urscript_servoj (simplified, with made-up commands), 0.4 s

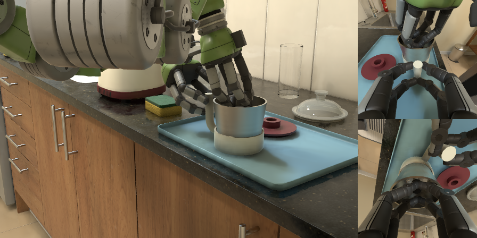R joints -34 -17 86 39 33 -142 61, 468 -46 97, 14 -34 -93, 93 37 1, 0, tips 19 -3 142, 18 6 144, -18 5 144, -18 -4 144. L joints 9 -5 47 55 115 -140 52, 477 51 73, -13 -85 -50, -99 15 0, 11, tips 19 14 147, 18 -13 147, -18 -6 143, -18 6 144. Torso joints 786. Base. Camera -192 -585 333, 65 70 -30, 73 -68 -1
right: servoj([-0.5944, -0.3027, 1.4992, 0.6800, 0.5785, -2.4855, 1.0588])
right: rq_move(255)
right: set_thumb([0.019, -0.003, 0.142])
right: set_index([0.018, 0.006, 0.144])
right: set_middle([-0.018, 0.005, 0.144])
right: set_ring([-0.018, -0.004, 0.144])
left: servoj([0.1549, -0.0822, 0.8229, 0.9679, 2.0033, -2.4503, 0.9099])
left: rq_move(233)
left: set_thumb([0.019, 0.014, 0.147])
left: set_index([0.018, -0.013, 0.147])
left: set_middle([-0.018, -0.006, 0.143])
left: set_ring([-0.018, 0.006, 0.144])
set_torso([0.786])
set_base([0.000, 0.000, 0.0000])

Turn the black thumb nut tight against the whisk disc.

right: servoj([-0.5950, -0.3008, 1.5005, 0.6761, 0.5799, -2.4880, 1.0604])
right: set_thumb([0.019, 0.028, 0.114])
right: set_index([0.018, -0.041, 0.094])
right: set_middle([-0.018, -0.042, 0.092])
right: set_ring([-0.018, 0.042, 0.093])
left: servoj([0.1622, -0.0803, 0.8235, 0.9619, 2.0104, -2.4586, 0.9112])
left: rq_move(255)
left: set_thumb([0.018, 0.005, 0.143])
left: set_index([0.018, 0.000, 0.141])
left: set_middle([-0.018, -0.001, 0.141])
left: set_ring([-0.018, 0.001, 0.141])
